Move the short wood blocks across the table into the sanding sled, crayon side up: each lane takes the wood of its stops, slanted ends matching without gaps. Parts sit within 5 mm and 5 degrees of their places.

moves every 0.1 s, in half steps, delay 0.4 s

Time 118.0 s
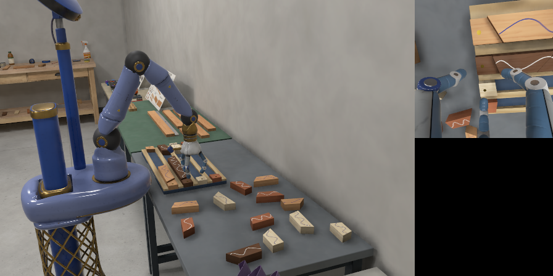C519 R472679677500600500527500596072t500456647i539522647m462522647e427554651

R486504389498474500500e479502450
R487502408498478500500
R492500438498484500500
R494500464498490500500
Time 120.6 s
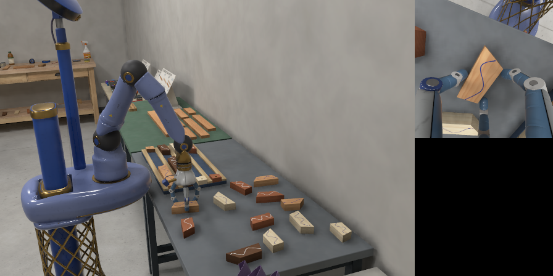C519 R468692629499600500486500599068t500458648i537521648m464521648e428559626

Rt500504501i498499501m503498501
Rt500504501i497498501
Rt500504501m503498501
Rt500506500i498497500m503497500
Ri497496500
R500500502
R500490502
R500476500i499497500m501497500
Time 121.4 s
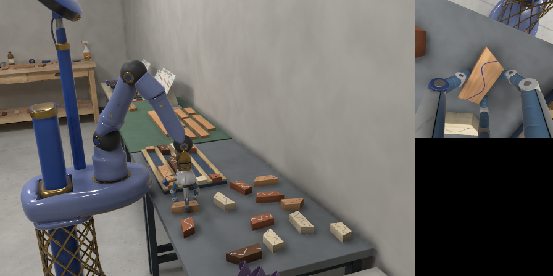C519 R468692629499600500486500599060t500462651i533520650m467520650e428559626

R500456500
R500440502
R501438515500502500500
R503442532500508500500
R506458559502516500500
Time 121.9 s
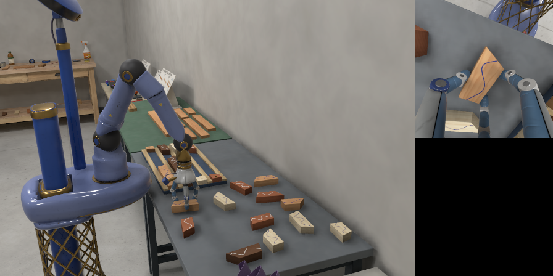C519 R468690629499600500486500599059t500463651i532519650m468520650e426558627

R505472588502522500500
R504482612500528500500
R500488626500532500500
R493496632502534500500
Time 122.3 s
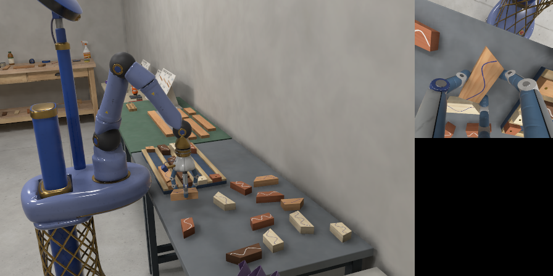C519 R468677633500600499489501599059t500463651i533519651m467520651e416552633

R488498633502534500500
R482500632502534500500
R479500631502534500500
R475500630502534500500
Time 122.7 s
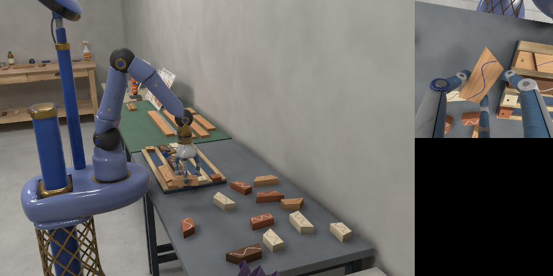C519 R469673655500600499508501600059t500463651i533519651m467520651e416549643

R469502628502534500500
R463504629502534499500
R457504625502534499500
R452506622502534500500
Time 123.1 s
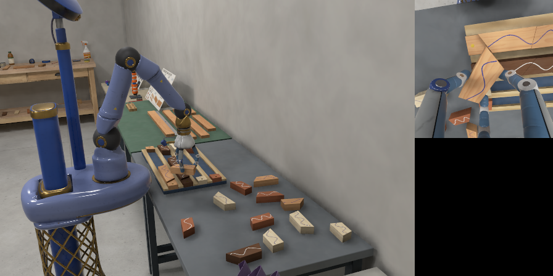C519 R466672680499600499530501595059t500463651i533519651m467520651e419550653

R448508621502534500500e518520560
R444508620502534500500
R439508617502534500500
R431508613502534500500
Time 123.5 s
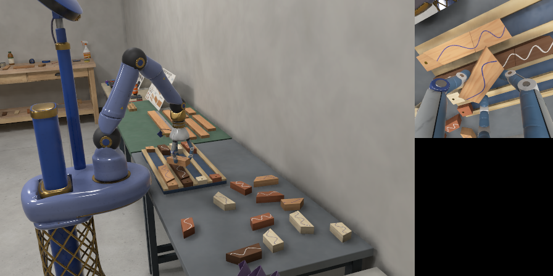C519 R457673710500600499556501583059t500463651i533519651m467520651e423552665

R428508610502534499500
R425506607502534499500
R421504604502532500500
R425504589502528500500
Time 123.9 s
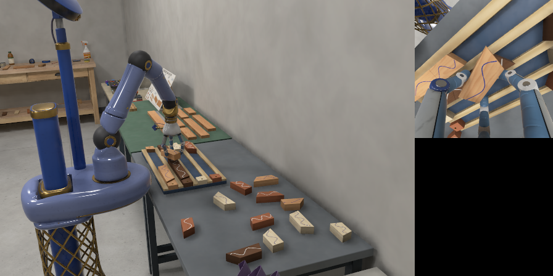C519 R445674736499600499575501566059t500463651i533519651m467520651e425557679

R438502569502524499500
R456500547502518499500
R473502528500510500500
R489510512
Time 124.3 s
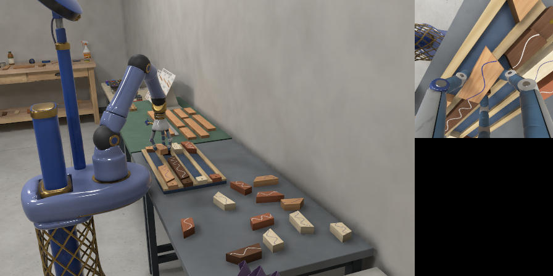C519 R429676759499600499589501545059t500463651i533519651m467520651e421563696

R497520503
R500524500502500500500
R500524498
R500516498
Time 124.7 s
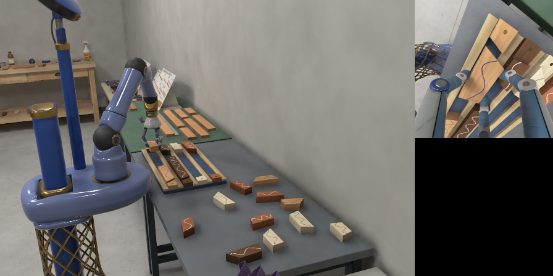C519 R418676770500600499595500532059t500463651i533519651m467520651e416567704

hold
hold
hold
R500506508502500500500
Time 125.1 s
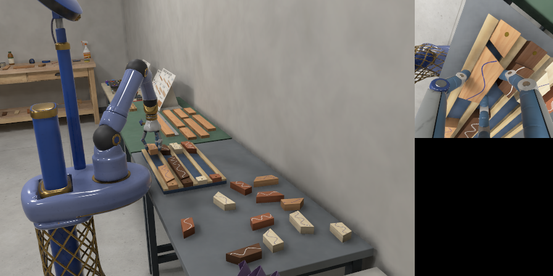C519 R418681770500600500595501532059t500463651i533519651m467520651e417569706

R498512516504500501500
R499516512
R499516504
R500512502
R499508506
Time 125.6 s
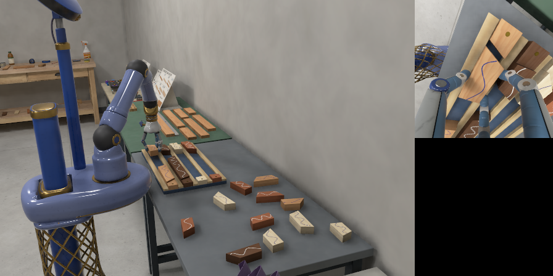C519 R418683771499600500595500532059t500463651i533519651m467520651e417570707

R499508504
R500506500
R500504500
hold
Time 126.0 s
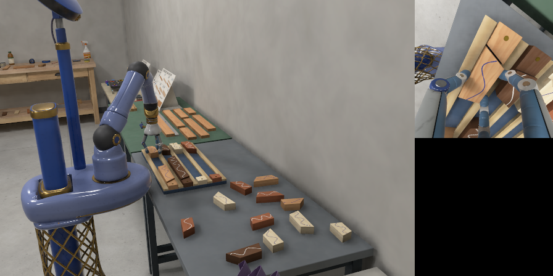C519 R418686773499600501595500532059t500463651i533519651m467520651e417572709

hold
Rt500504500i499498500m501498500
Rt500501500i500499500m500499500
Rt500499500i501500500m499500500
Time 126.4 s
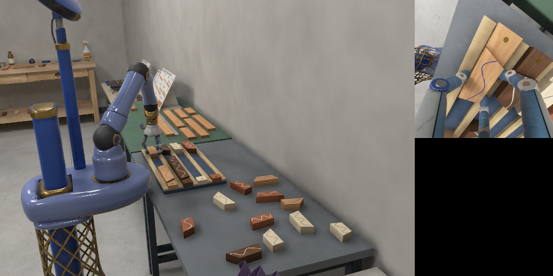C519 R417687773499600501595500532060t500462651i533520651m467520651e418573710

R500498500i501501500m499501500
R502492500t500498500i502501500m498501500
R502484500t500498499i503501499m497501499
R502476500t500495498i504502499m496501499
R502472499t500496497i504501498m497501498e505490487
R511468490t500495497i505502497m495502497
R524470479500498500500m497501498
R543476459498496500500t500499498i501501498m498501498
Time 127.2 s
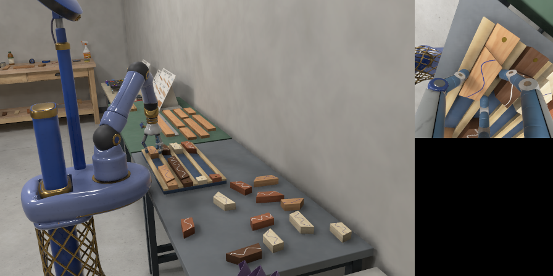C519 R418685774499600501595500532065t500460651i535521650m465521650e417572709

R564484439498494500500t500501499m500500499
R582490423500494502500
R593494413500494502500
R598496411498494500500m501500500
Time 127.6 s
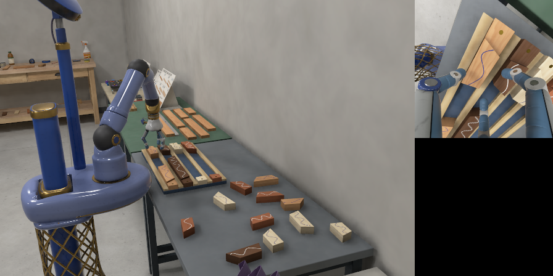C519 R421679770499600502594500533075t500455647i539523647m461523648e418568705

R598498409498492500500i500499500
R596500410498492500500
R594500410498494500500
R596500410498494500500i499500500
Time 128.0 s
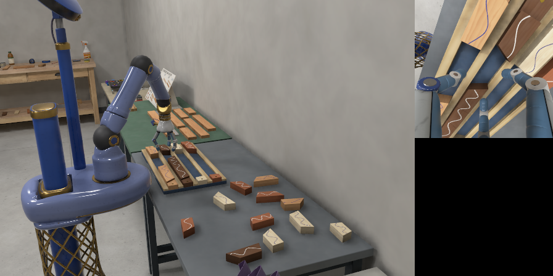C519 R436677756499600502593501537073t500455646i539523647m461522647e424563693

R598500411498494500500e536504447
R595502412498494500500e537508449
R596504410498492500500
R596506410499492498500
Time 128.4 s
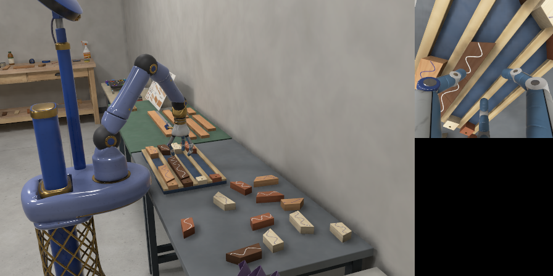C519 R460677734499600501591500542073t500456646i539522647m462523647e430561681

R595506412500494498500
R596506410500494500500
R596508408498494500500
R594508410499492498500
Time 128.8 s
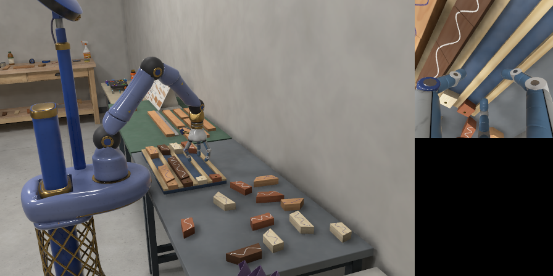C519 R478678718499600501589501546072t500456646i538522647m462523647e438562670

R596508410499492498500
R596508410499494498500
R593506413500494498500e542548455
R582504423500494498500
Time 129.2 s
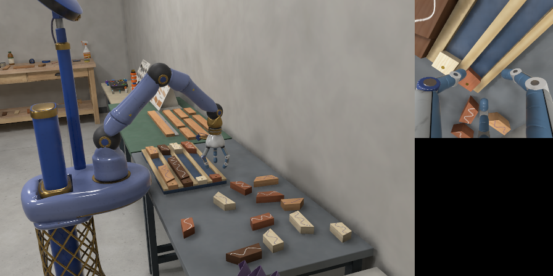C519 R502679696499600500586501551072t500456646i538522647m462523647e447567661

R567502436499496498500
R547500458499496498500
R529500474
R513500489
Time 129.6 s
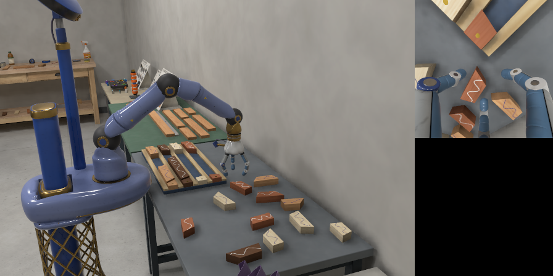C519 R522681677499600501583500556072t500456646i538522647m462523647e456577651

hold
hold
hold
Rt500496500i496497500m504497500
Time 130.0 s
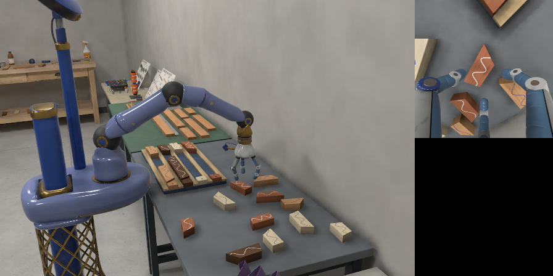C519 R531681669500600500581500558072t500456646i538522647m462523647e460584647

hold
Ri496498500m504497500
Ri496498500m504497500
Ri496498500m505497500
Ri496498500
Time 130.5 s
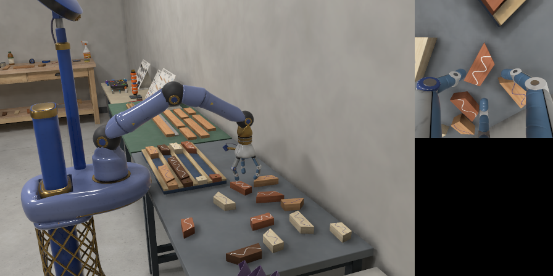C519 R531681669500600500582500558072t500455646i537522647m463522647e460584647

Ri497498500
hold
hold
R502522499501500502500
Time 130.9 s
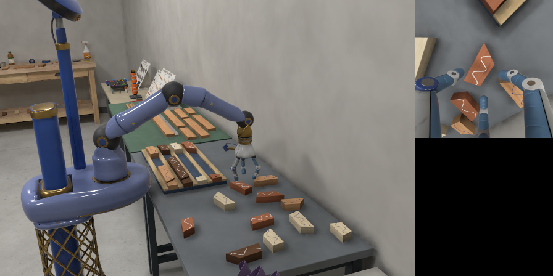C519 R531681669500600500582500558066t500452646i532519647m468518647e460584647

R504542499501498502500
R504546501
R501540502
R500528500
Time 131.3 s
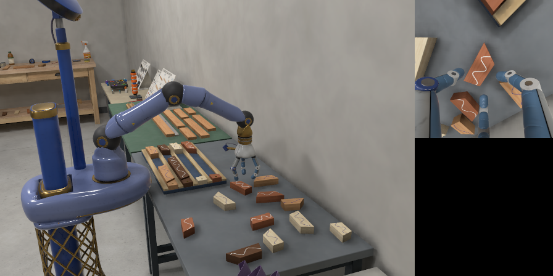C519 R531681669500600500582500558062t500452646i530517647m470517647e460584647

R500518498
hold
hold
hold
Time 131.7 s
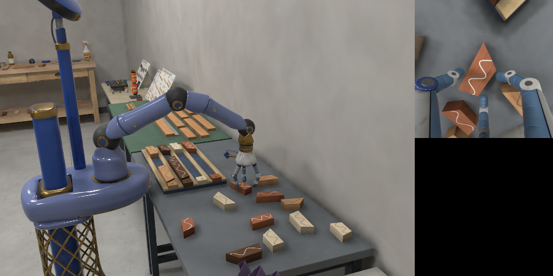C519 R532691669499600501581500559062t500452646i529517647m470517647e464589647

Rt500506501i497499501m503499501
Rt500503502
Rt500503502
Rt500503502i498498501m502498501
Ri498498501m502498501
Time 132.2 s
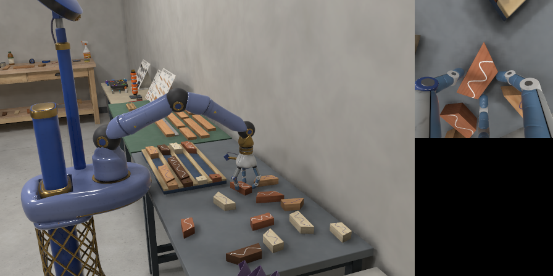C519 R532692669499600501581500559062t500452646i529517647m470517647e464590647

Rt500504501i498498501m502498501
Rt500505501i498499501m503499501
Ri497499501
Rt500507500m503498501
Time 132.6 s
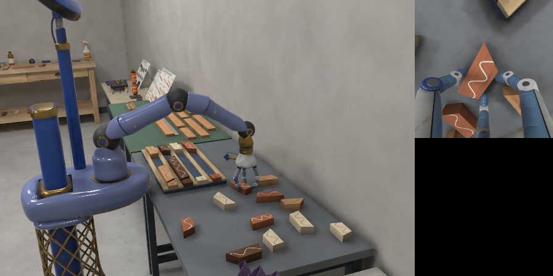C519 R532692669499600501581500559056t500455649i527516648m473516648e464590647

Ri497497500m503496500
Ri497496500
R500502500i498496499m502496499
R500500500
R500490500
R500476500
R500456500
R498440501
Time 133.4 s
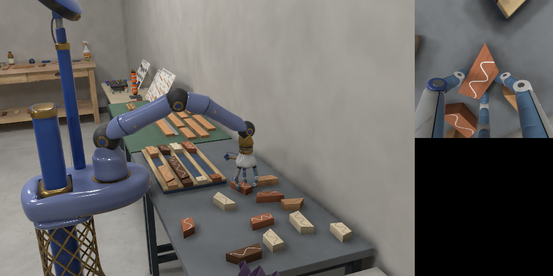C519 R532692669499600501581500559049t500459651i524515650m476515650e464590647

R493436513500502500500
R485442527
R471456553500504500500
R455472574500506500500
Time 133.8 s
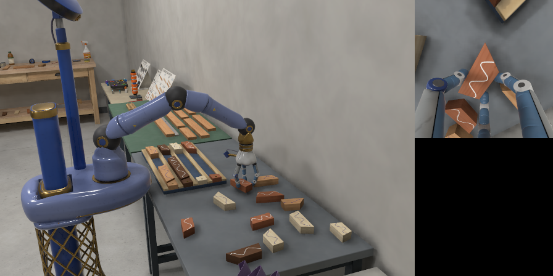C519 R532689669499600501581500559049t500459651i524515650m476515650e463588647

R444482594500508502500e477468536
R438488604500510502500e477474542
R434494610500510500500
R434496612500510500500
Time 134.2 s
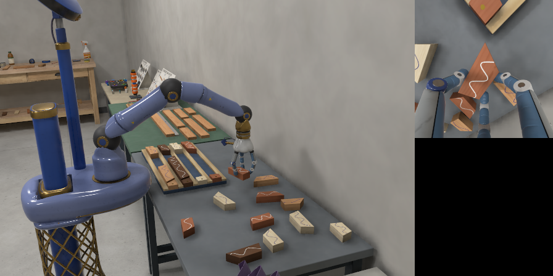C519 R528675675500600501582500557049t500459651i524515650m476515650e458580650

R434498612500510502500
R436502612501510502500
R434506612502510500500
R434506612500510500500
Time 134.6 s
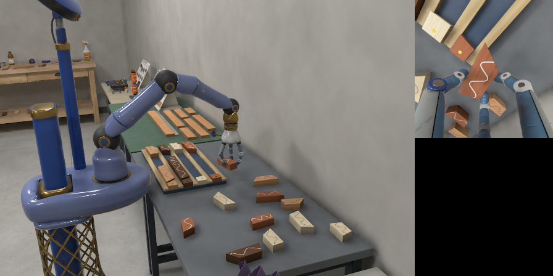C519 R516673696500600500586500551049t500459651i524515650m476515650e453573659

R434508610500510500500
R434510610500510500500
R434510610500510500500
R434508610500510500500e487522563
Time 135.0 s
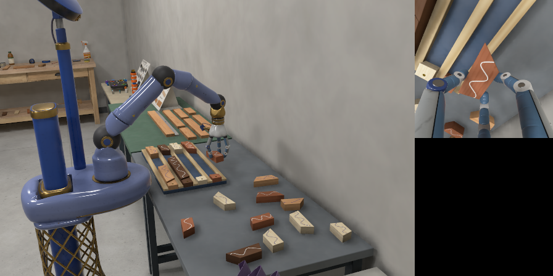C519 R501673720499600500589500545049t500459651i524515650m476515650e448571672

R441506597500508500500
R454502577502506500500
R468500554502504500500
R480502532
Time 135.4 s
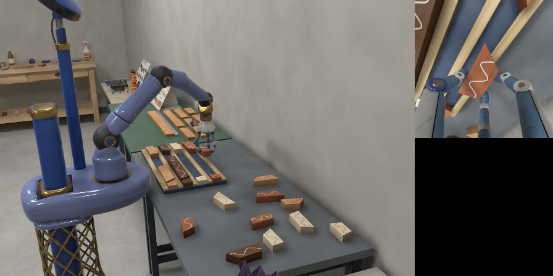C519 R487675743499600499593501538049t500459651i524515650m476515650e444574686

R490512514
R497518503
R500524500
R500526500
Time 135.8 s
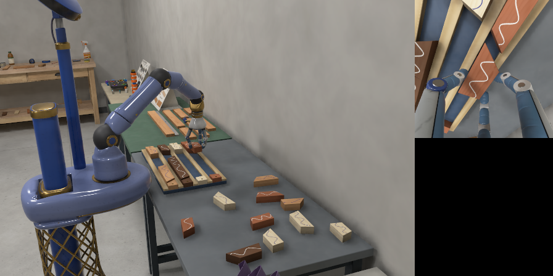C519 R477676761499600499594501533049t500459651i524515650m476515650e442578697

R500516500
R500504498
hold
hold
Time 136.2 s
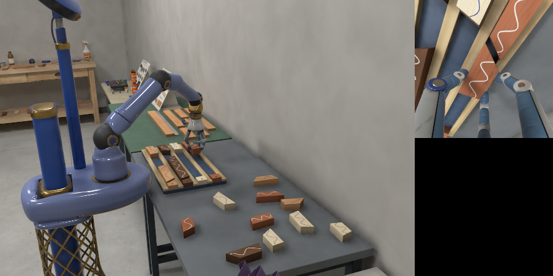C519 R476679763499600499594501533049t500459651i524515650m476515650e442581699

R500506510502500500500
R500514518501500502500
R499518514
R499518504
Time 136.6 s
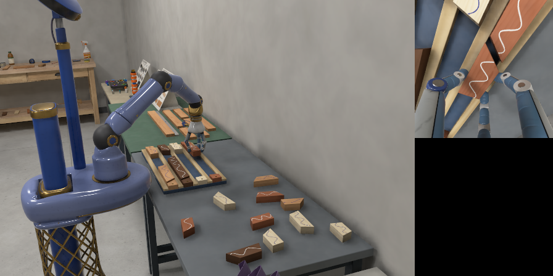C519 R476682763499600500594501533049t500459651i524515650m476515650e443581699

R500512502
R499508504
R499508504
R500506502
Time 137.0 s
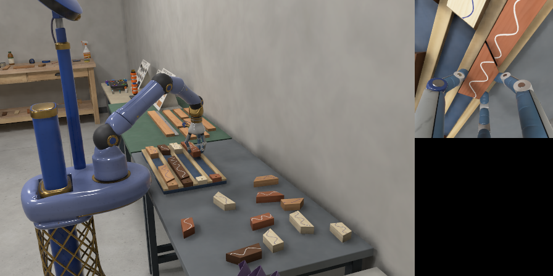C519 R476685765498600500594502533049t500459651i524515650m476515650e443584701

hold
hold
Rt500504499i499497499m501497499
Rt500501500i500499500m500499500
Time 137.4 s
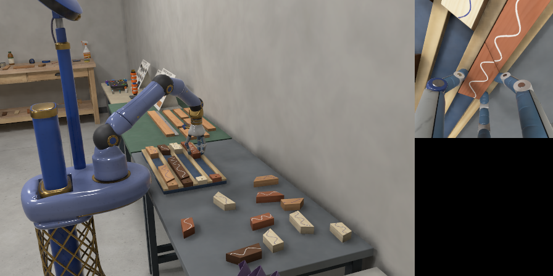C519 R475687766498600500594502533049t500459651i524515650m476515650e444586702

Rt500499500i501500500m499500500
R498498500t500499500i501501500m499501500
R498492500t500498500i502501500m498501500
R498484500t500498500i503501500m497501500
R498476500t500497499i506503499m495503499
R499472496t500498497i509504497m492504497
R499470485t500496497i511505498m490505497
R499470471500502502500i510505499m490505498
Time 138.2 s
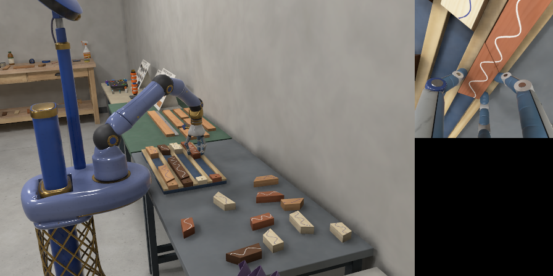C519 R475687766498600500594502533052t500456651i525516650m475516650e444586702

R500476442t500500499i506503499m494503499
R502484414500502500500t500503499i502501499
R501490393500502500500t500504499
R498494380500504500500
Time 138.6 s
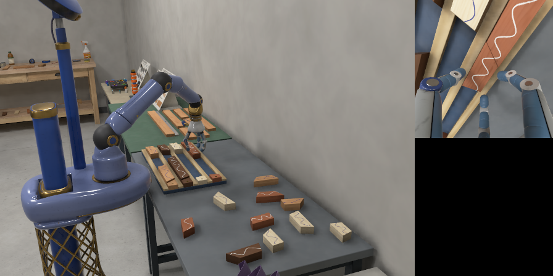C519 R475682765498600500594502533063t500454649i531519648m469519648e442582700

R500496372e486452422
R500498372498504501500e485460426
R500498372498504501500m500499500e481464434
R500498374498504501500e478466437
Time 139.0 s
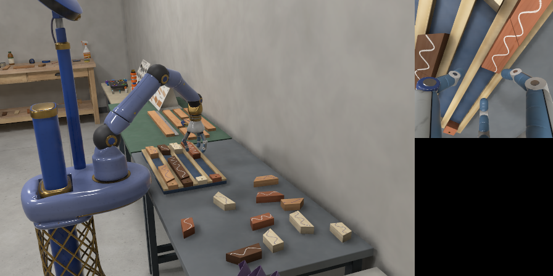C519 R475678748498600501595501531073t500454647i538522647m462523647e440571689

R500500372
R500500372498504500500
R500500374
R500500372498504501500
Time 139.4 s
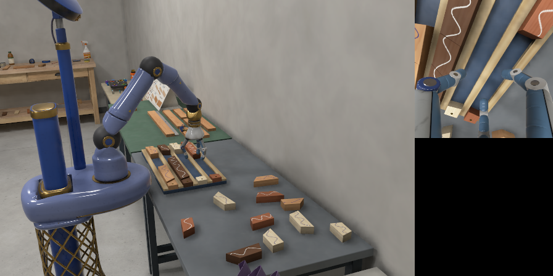C519 R475677721499600501596501529073t500455646i538522647m461522647e436561673

R500502372498504501500
R500504372
R500504372498504500500
R500504374
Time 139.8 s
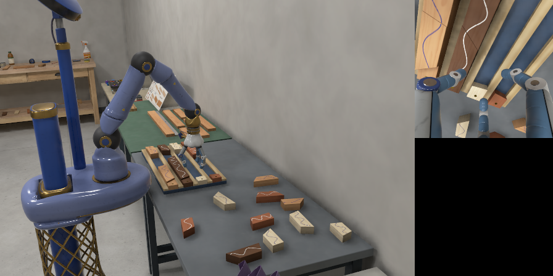C519 R475677694499600501596500527073t500456646i538522647m461522647e430555660

R500506374498504500500
R500506372
R500506372498504500500
R502506375e499510444
